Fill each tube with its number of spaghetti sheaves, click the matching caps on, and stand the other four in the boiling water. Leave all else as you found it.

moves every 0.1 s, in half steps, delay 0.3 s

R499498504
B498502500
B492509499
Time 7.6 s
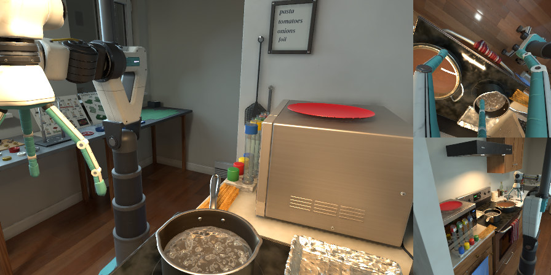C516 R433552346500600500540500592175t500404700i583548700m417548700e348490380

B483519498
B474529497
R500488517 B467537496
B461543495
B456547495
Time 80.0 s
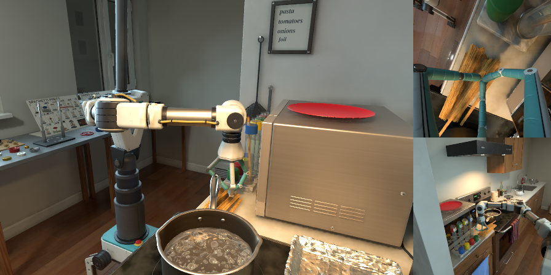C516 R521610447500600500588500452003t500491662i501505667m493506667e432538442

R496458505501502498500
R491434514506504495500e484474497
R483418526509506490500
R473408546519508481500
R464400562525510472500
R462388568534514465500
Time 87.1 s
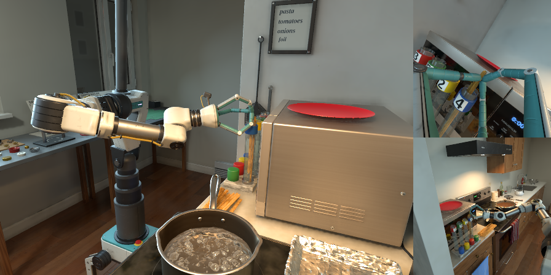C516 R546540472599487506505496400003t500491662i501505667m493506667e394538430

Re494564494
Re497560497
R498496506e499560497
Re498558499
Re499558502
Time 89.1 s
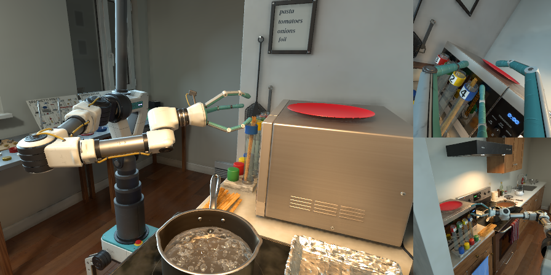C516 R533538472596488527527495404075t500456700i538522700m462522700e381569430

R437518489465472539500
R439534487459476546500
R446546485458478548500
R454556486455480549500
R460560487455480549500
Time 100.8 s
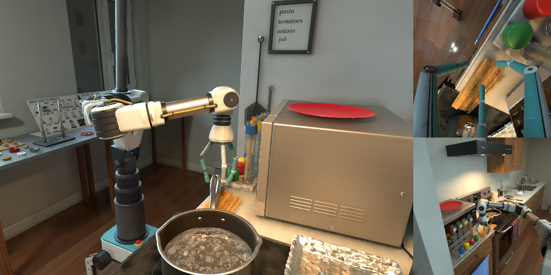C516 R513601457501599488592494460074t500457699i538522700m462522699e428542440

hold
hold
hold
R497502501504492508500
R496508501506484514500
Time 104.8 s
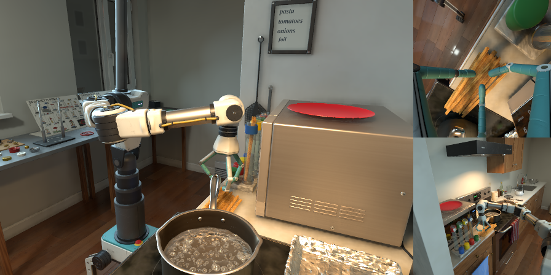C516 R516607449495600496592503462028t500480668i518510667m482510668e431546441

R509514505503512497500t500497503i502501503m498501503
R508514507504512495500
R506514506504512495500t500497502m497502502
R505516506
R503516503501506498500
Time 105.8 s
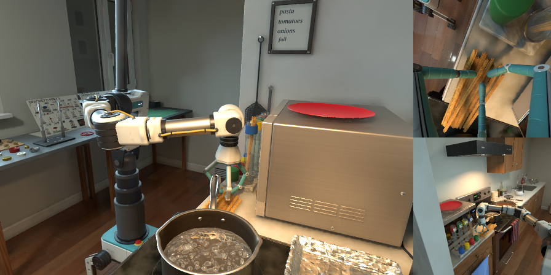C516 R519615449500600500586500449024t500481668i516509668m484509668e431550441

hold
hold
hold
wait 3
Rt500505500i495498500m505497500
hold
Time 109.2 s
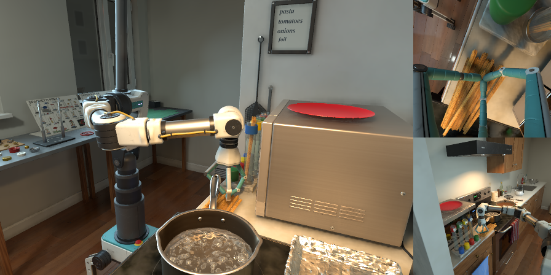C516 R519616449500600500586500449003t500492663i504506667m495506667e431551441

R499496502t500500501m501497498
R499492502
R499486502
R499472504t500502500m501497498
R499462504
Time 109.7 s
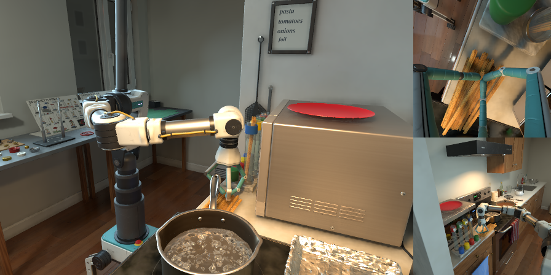C516 R519615449500600500586500449005t500489665i505505667m495506666e431551441

R499466504
hold
hold
hold
R499510504
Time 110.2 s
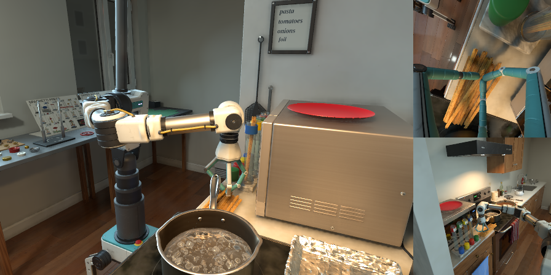C516 R519610449500600500586500449005t500488666i505505667m494506666e431548441

R497522503
R497528503
R497524501
R499514502
hold
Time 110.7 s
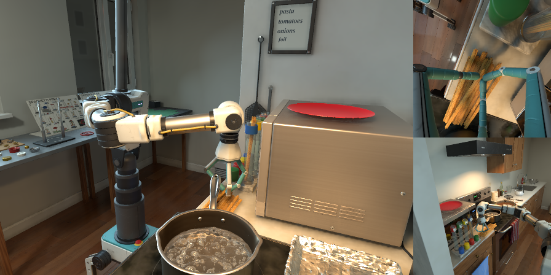C516 R519613449500600500586500449005t500488666i505505667m494506666e431550441

hold
hold
Ri499497498
Rt500501500i501498499m499498499
Rt500498501i506501500m494501501
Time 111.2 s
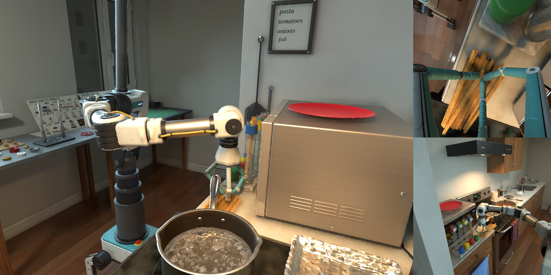C516 R519615449500600500586500449005t500488666i505505667m494506666e431551441

Rt500495501i509503500m492503501
Rt500496501i509503501m493503501
Ri505502501
hold
hold
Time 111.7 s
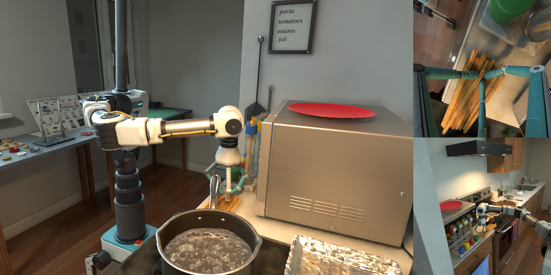C516 R519615449500600500586500449019t500484667i513508667m487508667e431551441

R501496503
R501498503
hold
R499500502
hold
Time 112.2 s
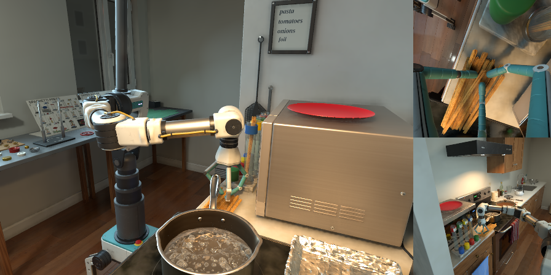C516 R519615449500600500586500449021t500483667i515508668m485509668e431551441

hold
hold
Rt500502500i497499500m502498500
Rt500505500i495498500m504497500
Ri496498500m504498500
Rt500505500i496497500m504498500
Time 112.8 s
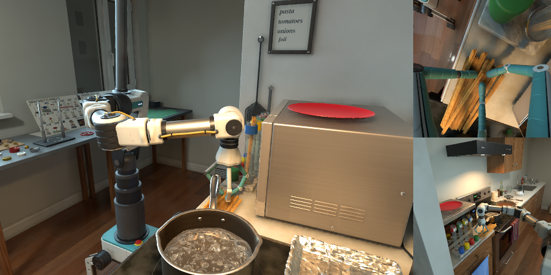C516 R519616449500600500586500449020t500484667i514508668m486508667e431551441

Rt500499500i496497500m499500500
Ri496497500m499500500
Ri495496499
Ri495496500
Ri500499499
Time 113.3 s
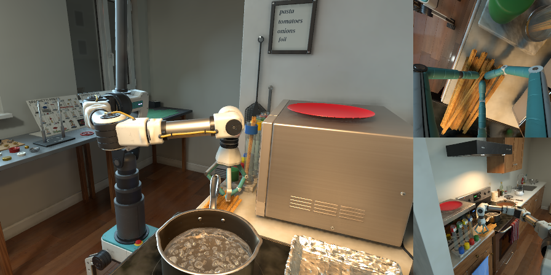C516 R519616449500600500586500449012t500486668i508506668m488507668e431551441

Rt500504498i498498497m504498498
Rt500506497i497497496m505497497
Ri496496497
Ri497495498m502498499
hold
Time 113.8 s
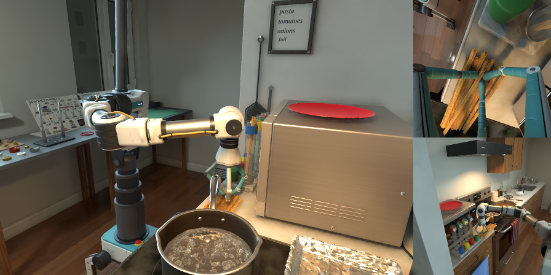C516 R519616449500600500586500449008t500486667i505505667m491506666e431551441

hold
Rt500507496i493494495m505496497
Rt500511493i488491491m510493493
Rt500513493i487490490m512492492
Rt500510495i489490491m511492492
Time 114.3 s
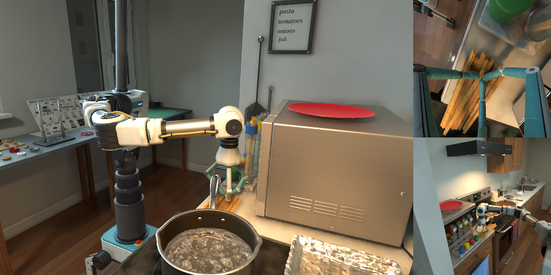C516 R519616449500600500586500449006t500487666i504505667m493505666e431551441

Rt500509496i489490490
Rm512492491
hold
hold
R499496504
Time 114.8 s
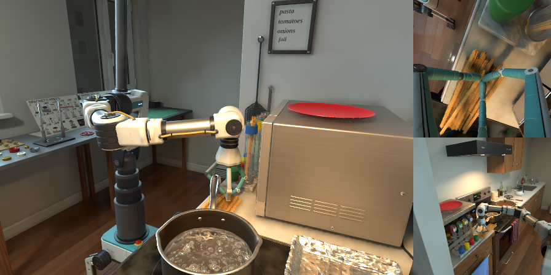C516 R519616449500600500586500449003t500491663i502505667m493506666e431551441

R499494504
R499490504
R499484504
R499472502
R499464502
R499468502
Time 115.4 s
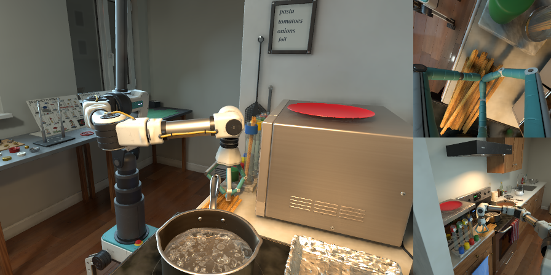C516 R519615449500600500586500449003t500491663i502505667m493506666e431550441

hold
hold
R499496504
hold
hold
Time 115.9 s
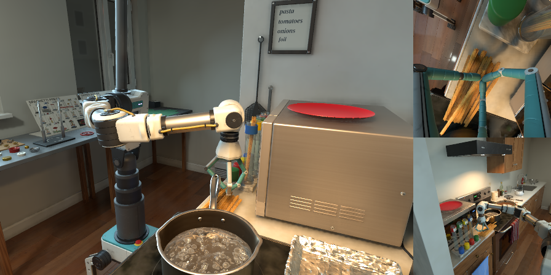C516 R519610449500600500586500449003t500491663i502505667m493506666e431548441

hold
R497480503
R497460503501500498500
R493432510506502495500e485472495
R485414521510504488500
R475400538519506481500
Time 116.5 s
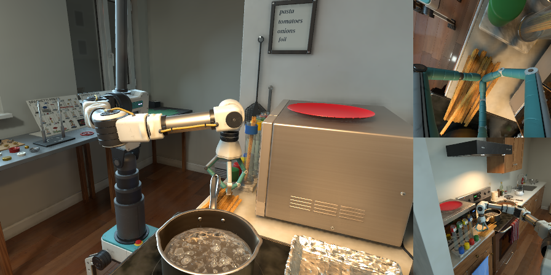C516 R519609449500600500586500449003t500491663i502505667m493506666e431548441

R468392555525510472500
R467384567534512466500
R468376570537514461500
R473368567540516458500
R480360559541516456500
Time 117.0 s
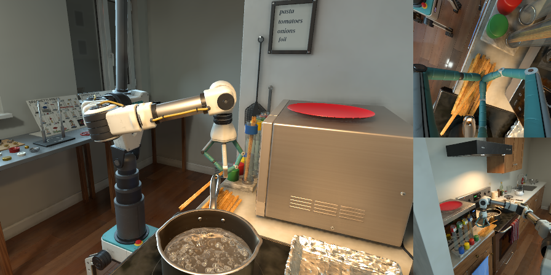C516 R516591456512599510584496446003t500491663i502505667m493506666e421543436

R490354547543516457500
R498352535543516457500e438502485
R508350521543516457500e449504488
R513348512541516456500
R522350505541516456500
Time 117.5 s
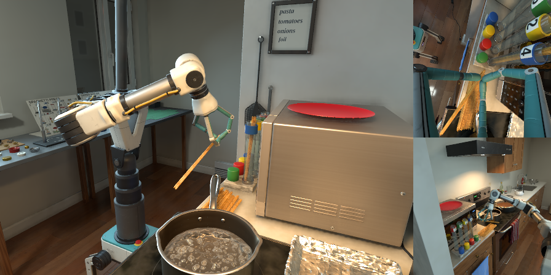C516 R514563469542585533575489435003t500491663i502505667m493506666e406544431

R529352501542516454500
R535356501542516454500
R539356502542516454500
R545360510541516456500e500516500
R551364518541516456500
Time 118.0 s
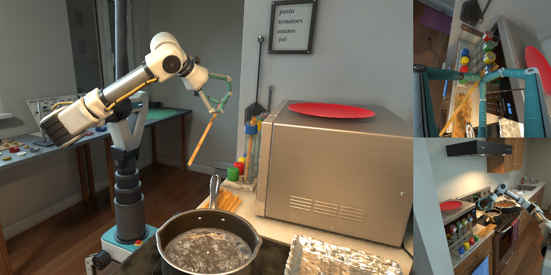C516 R520531472568556548563489423003t500491663i502505667m493506666e400545430

R554374527538516458500
R556388534536514459500
R553412531530512465500
R544438526523510474500
R526462517516506484500
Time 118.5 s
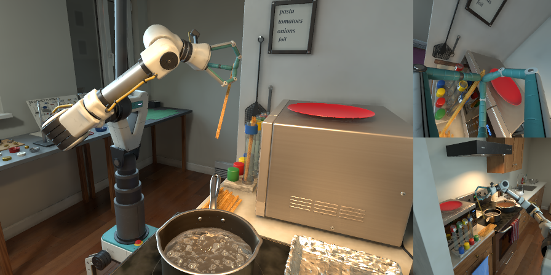C516 R531501474585518550551495414003t500491663i502505667m493506666e404547431

R511480512
hold
hold
hold
hold
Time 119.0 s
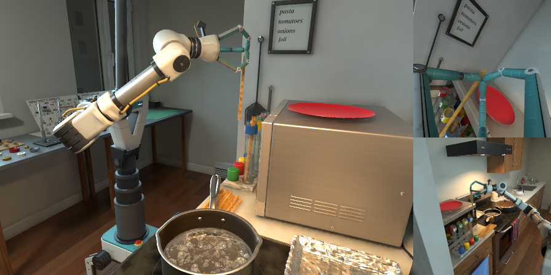C516 R538490477589499546546500411003t500491663i502505667m493506666e408549432

hold
R509500499499500496500
R520502496498502493500
R532502491499502491500
R535500488
R533500489
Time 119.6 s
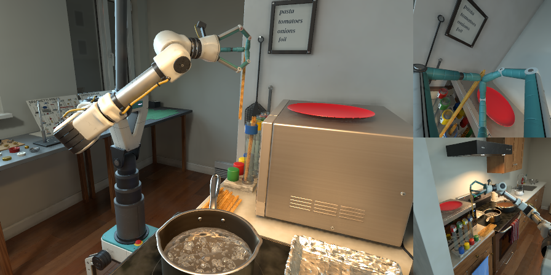C516 R540490477589498546546499411003t500491663i502505667m493506666e409550432

R530502491
R521512494
R509524499
R499540504
R492552506e471534491
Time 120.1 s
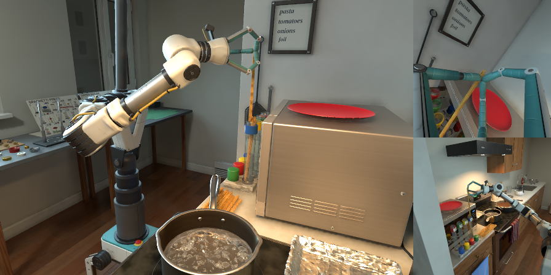C516 R546491474589495546546497411003t500491663i502505667m493506666e415552434

R491564508500506500500
R492570506500514500500
R494574506500522500500
R494576506498526499500
R496580505498526499500
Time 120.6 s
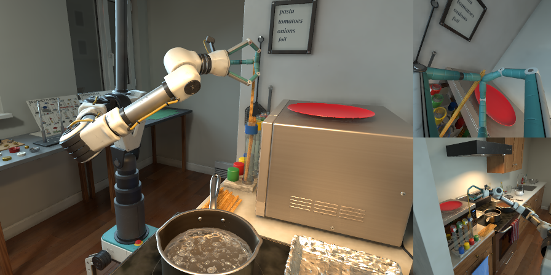C516 R546502474590495543543497410003t500491663i502505667m493506666e409557432

R498580506500528500500
R498578506500526500500
R497572510500526500500
R497574510499524502500e480512498
R498576506499526502500
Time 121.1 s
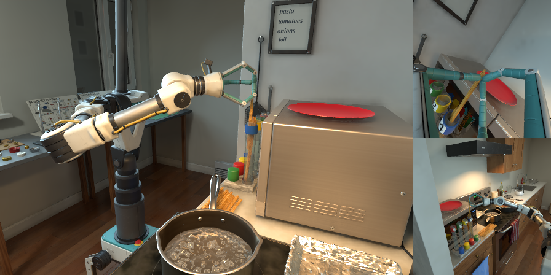C516 R546519473597495525525497403003t500491663i502505667m493506666e397554429

R500578500499526502500
R501572498500522500500
R500556500497514497500
R499540504492508493500
R499522504
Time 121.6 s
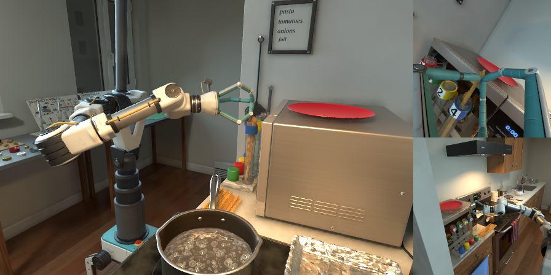C516 R546535472600495509509497400003t500491663i502505667m493506666e396561430

R498510506493500496500
hold
R499498504498500499500
R499498502
hold
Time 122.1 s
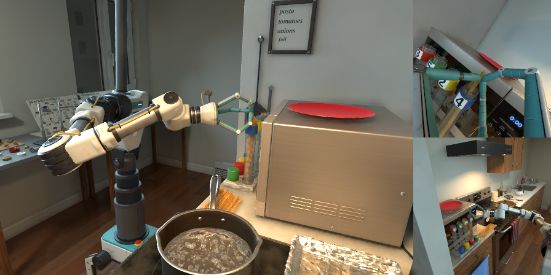C516 R546540472600493506506493400003t500491663i502505667m493506666e396566430

hold
R497496503t500508498i490490492m511492493
R494494505t500498513i500496508m502497509
R484492503t500483527i519507525m486506523
R474490502t500473530i528512525m471515529
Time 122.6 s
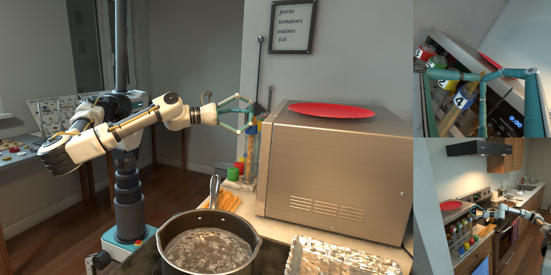C516 R546540472600493506505492400003t500491663i502505667m493506666e396566430

R458490501499498504500t500470521i533517520m471515521
R441490501496496507500t500484509i518510509
R428496496488492517500i507504503
R427506494483486528500
R433516485478482537500
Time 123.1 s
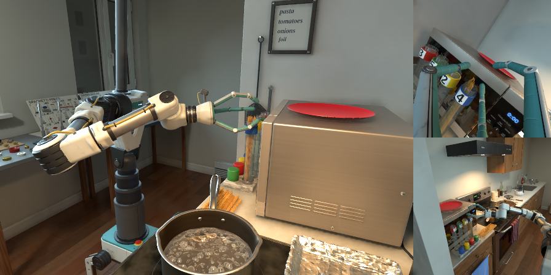C516 R540539471600494507506492401074t500456700i538522700m463521699e390564429

R443524482476480543500i499500500
R448534484473476546500
R453542490472474548500
R456548493472472550500
R461550492471472552500
